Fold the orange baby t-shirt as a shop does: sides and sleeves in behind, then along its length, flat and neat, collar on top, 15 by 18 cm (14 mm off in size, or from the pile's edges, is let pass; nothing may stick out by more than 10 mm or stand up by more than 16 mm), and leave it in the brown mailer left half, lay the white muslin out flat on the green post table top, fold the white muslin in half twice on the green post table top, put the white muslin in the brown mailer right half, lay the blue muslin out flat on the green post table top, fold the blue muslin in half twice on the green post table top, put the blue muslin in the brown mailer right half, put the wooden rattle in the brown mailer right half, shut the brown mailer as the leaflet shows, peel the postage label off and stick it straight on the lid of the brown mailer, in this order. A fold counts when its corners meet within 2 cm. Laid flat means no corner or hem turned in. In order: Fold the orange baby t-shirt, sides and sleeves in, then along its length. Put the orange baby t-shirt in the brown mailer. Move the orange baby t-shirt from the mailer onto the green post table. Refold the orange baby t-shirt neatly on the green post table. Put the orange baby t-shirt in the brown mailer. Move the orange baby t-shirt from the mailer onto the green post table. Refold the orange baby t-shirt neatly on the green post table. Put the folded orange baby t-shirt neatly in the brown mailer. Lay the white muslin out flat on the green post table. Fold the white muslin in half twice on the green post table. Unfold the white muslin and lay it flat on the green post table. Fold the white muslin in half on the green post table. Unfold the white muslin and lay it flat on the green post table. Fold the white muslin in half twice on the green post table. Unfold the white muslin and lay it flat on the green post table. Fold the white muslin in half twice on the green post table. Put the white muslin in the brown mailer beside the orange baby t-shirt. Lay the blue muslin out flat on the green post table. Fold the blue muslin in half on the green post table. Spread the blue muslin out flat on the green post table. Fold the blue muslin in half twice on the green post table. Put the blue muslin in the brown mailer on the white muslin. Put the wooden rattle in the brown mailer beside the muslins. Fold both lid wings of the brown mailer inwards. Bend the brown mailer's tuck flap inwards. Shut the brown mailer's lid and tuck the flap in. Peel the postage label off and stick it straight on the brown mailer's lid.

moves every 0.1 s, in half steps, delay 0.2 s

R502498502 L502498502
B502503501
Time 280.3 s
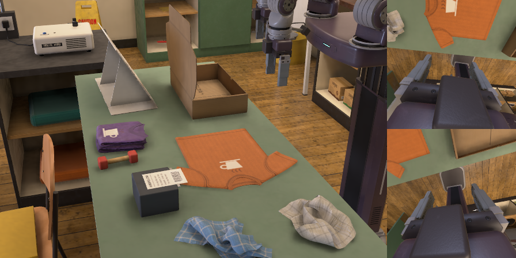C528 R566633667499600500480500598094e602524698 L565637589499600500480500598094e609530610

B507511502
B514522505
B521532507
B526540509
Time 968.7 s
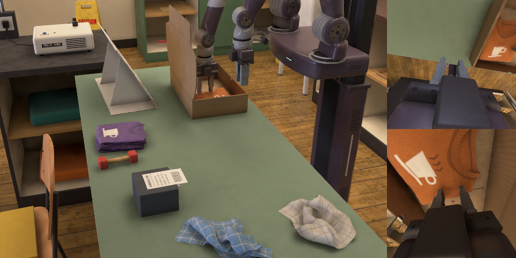C528 R513696705500600501404500473039e545577722 L545662644501600500473501596029e588552653

R507490503500516498500
R509488502500520498500
R509486504500524500500
R511484504500526500500
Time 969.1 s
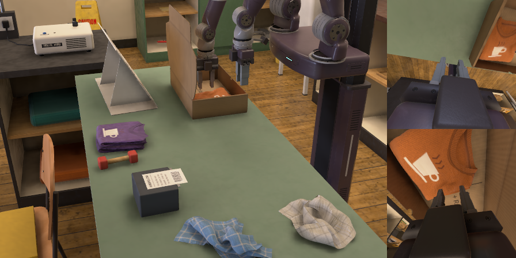C528 R514692706501600500402501483039e546575723 L545662644501600500473501596029e588552653

R511484504500526500500
R511484504500526500500
R509484502500526500500
R511484502502526500500
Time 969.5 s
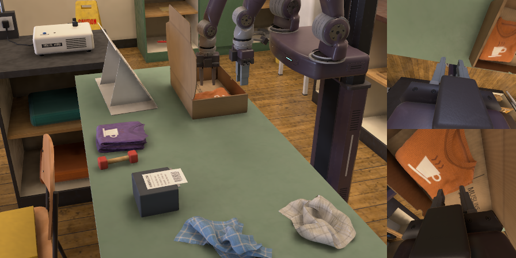C528 R516689706501600500400501502039e549572724 L545662644501600500473501596029e588552653

R511484504502528500500
R511484504500528500500
R511484504500526500500e504484501 Le500502500
R509484502500526500500
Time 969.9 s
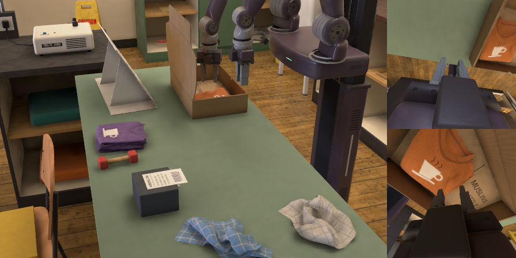C528 R518685707501600501403500523039e551569725 L545662644501600500473501596029e588552653

R509486502500524500500
R509486502500522500500
R509488502500516500500
R507492503500512500500
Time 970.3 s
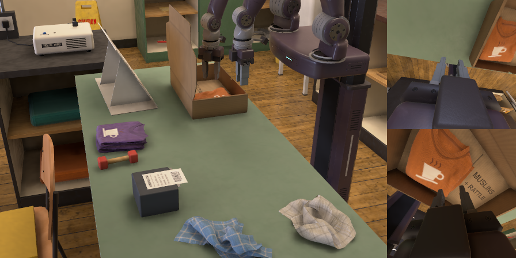C528 R520682707501600500409500542039e552566726 L545662644501600500473501596029e588552653

hold
R502496502500502500500
hold
hold
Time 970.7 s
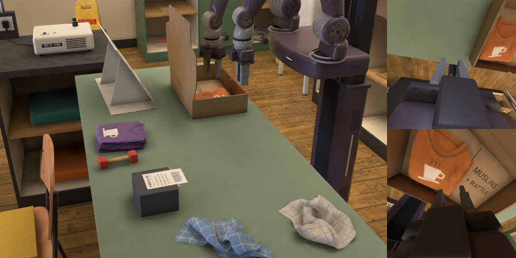C528 R521681708501600500413500549039e553565726 L545662644501600500473501596029e588552653

R499502504500494500503
R496506509500488500505
R492508514500482500500
R491508516500478500507
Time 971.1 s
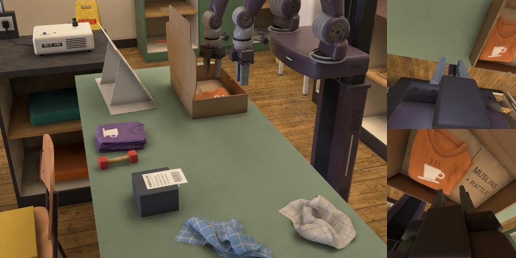C528 R520681708501600500411500546039e553565726 L545662644501600500473501596029e588552653

R489508518500474500500
R490510520500472500500
R490512520500470500503
R490512520500470502506
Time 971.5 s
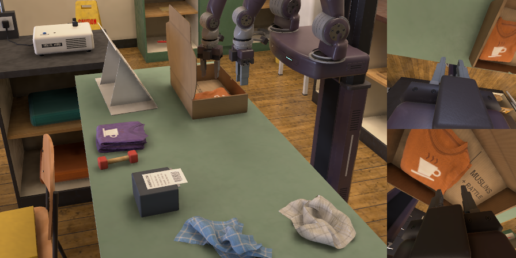C528 R518683712501600500404501529046e550567728 L545662644501600500473501596029e588552653

R490514520500472502500
R489516518500472500500
R489520516498470500500
R488528514498470500500
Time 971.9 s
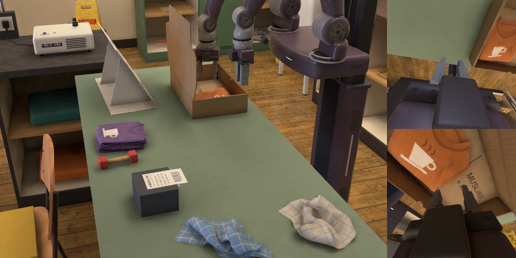C528 R515687716501600501400501507052e547570730 L545662644501600500473501596029e588552653

R488536514500472500500
R488542512500472502500
R493542507500476502500
R499538504500482500500
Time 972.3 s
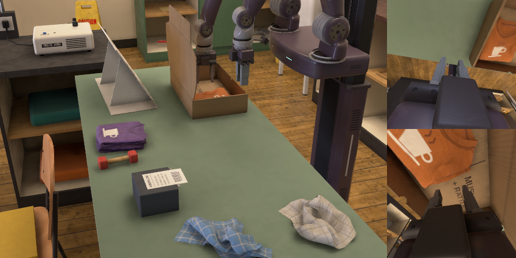C528 R512694719501600500401501484052e541576731 L545662644501600500473501596029e588552653

R502532500
R503524495500498502500
R504512491
R506502487
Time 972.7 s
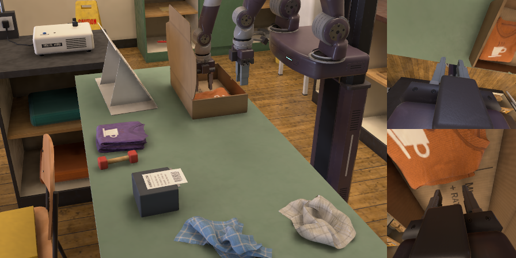C528 R512703720501600501404501473052e538583729 L545662644501600500473501596029e588552653

R506498487
R506498487
R506498487
R506498487
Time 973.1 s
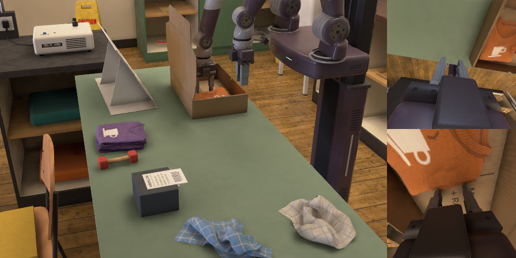C528 R512704717500600501404500473052e539583727 L545662644501600500473501596029e588552653

R506498487
R506500487
R506500487
R505498485
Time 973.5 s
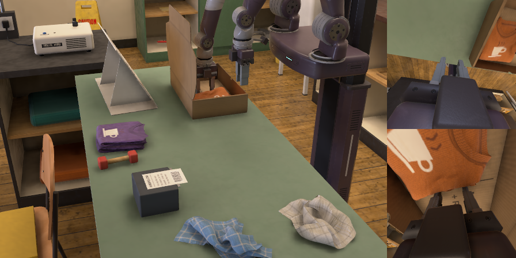C528 R513704714500600501404500473052e540583725 L545662644501600500473501596029e588552653

R505498485
R506498487
hold
hold
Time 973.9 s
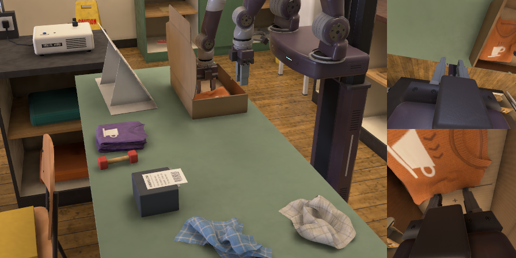C528 R514704710500600501404501473052e540583723 L545662644501600500473501596029e588552653

R500492502
R501484504
R501476508
R500466510
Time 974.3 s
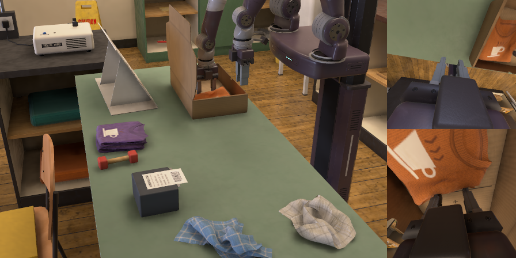C528 R514703710500600501404500473052e541582723 L545662644501600500473501596029e588552653

R500456512
R502450512
R503464507500504500500
R505484503500510500500
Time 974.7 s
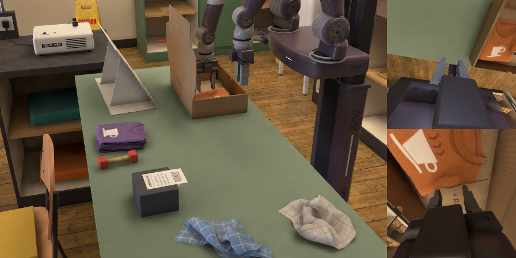C528 R514695712500600500404500473052e544575726 L545662644501600500473501596029e588552653

R504490499500516500500
R507488497500522500500
R509488496500524500500
R512486498500526500500
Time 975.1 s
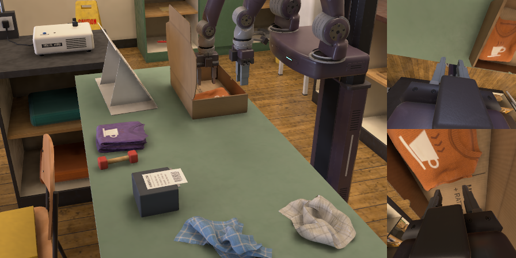C528 R515690713500600500402500482052e546572727 L545662644501600500473501596029e588552653

R510484498500526500500
R510486498500526500500
R512486498502526498500
R512486498502528500500
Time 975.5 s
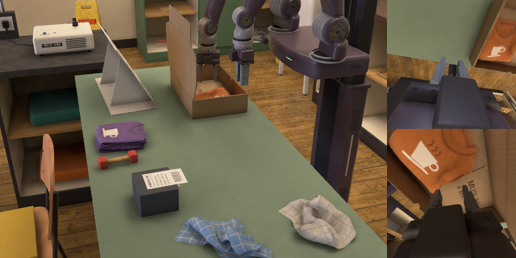C528 R517688712500600500400500502052e548570727 L545662644501600500473501596029e588552653

R509486496500528500500
R510486498500526500500
R510484498500526500500
R510484498500526500500
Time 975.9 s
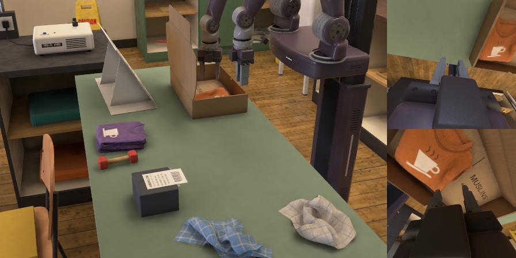C528 R519685711500600501403500523052e551567727 L545662644501600500473501596029e588552653

R510486498500524500500
R510488498500522500500
R508490499500516500500
R506492499500512500500
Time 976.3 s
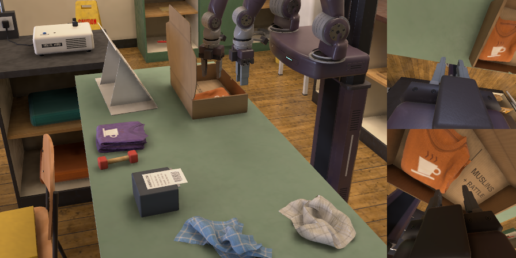C528 R520682710500600500409500542052e553565727 L545662644501600500473501596029e588552653

hold
R502498502500502500500
hold
hold
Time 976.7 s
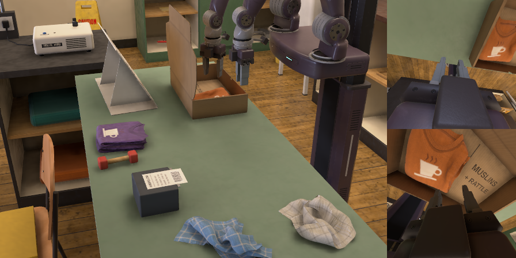C528 R521681710500600501413500549052e554564727 L545662644501600500473501596029e588552653

R495504497500488500500
R488512492500474500497
R486514492500470500500
R486512492498472500500
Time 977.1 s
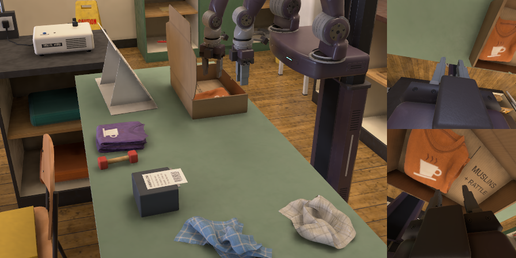C528 R520682709501600501408500540049e552566726 L545662644501600500473501596029e588552653

R488512492498472500500
R486512492500472500500
R488514492500472500500
R486514492498472500496
